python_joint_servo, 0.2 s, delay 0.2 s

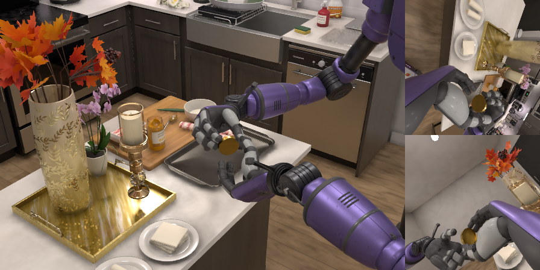R joints 8 29 -18 94 128 -45 -24, 671 -147 303, -13 99 -10, 92 16 35, 60, tips 27 38 217, 42 125 219, 11 124 219, -18 75 98, -39 73 89. L joints 38 35 -64 111 58 -34 146, 662 -83 298, 12 -99 12, -37 6 93, 84, tips 26 -27 218, 42 -137 219, 11 -137 219, -17 -71 116, -38 -69 105. Torso joints 779. Camera 925 1186 1149, -11 -85 -52, -99 14 -1
right.servo_j([0.143, 0.512, -0.313, 1.649, 2.243, -0.787, -0.424])
right.gripper.move(0.060)
right.move_thumb(0.027, 0.038, 0.217)
right.move_index(0.042, 0.125, 0.219)
right.move_middle(0.011, 0.124, 0.219)
right.move_ring(-0.018, 0.075, 0.098)
right.move_little(-0.039, 0.073, 0.089)
left.servo_j([0.667, 0.618, -1.110, 1.939, 1.008, -0.592, 2.554])
left.gripper.move(0.084)
left.move_thumb(0.026, -0.027, 0.218)
left.move_index(0.042, -0.137, 0.219)
left.move_middle(0.011, -0.137, 0.219)
left.move_ring(-0.017, -0.071, 0.116)
left.move_little(-0.038, -0.069, 0.105)
torso.move(0.779)

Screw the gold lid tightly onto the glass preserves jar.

right.servo_j([0.145, 0.514, -0.314, 1.648, 2.243, -0.789, -0.420])
right.gripper.move(0.045)
right.move_thumb(0.027, 0.054, 0.215)
right.move_index(0.041, 0.118, 0.218)
right.move_middle(0.011, 0.116, 0.217)
right.move_little(-0.037, 0.072, 0.089)
left.servo_j([0.676, 0.548, -1.110, 1.918, 0.924, -0.644, 2.629])
left.move_thumb(0.027, -0.026, 0.218)
left.move_ring(-0.018, -0.070, 0.116)
left.move_little(-0.037, -0.069, 0.105)
